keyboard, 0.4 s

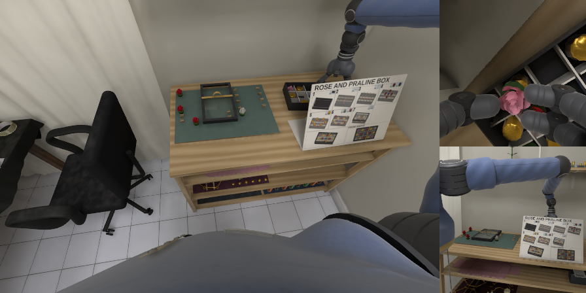R 572 615 729, 13 98 -12, -75 18 64, 22, tips 0 -24 159, 15 20 161, -15 20 161. Base. Head -6 57. Camera 717, 0 84 55, 100 1 0

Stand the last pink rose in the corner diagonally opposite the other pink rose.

> d55 f8 w10 k1 e4 x15
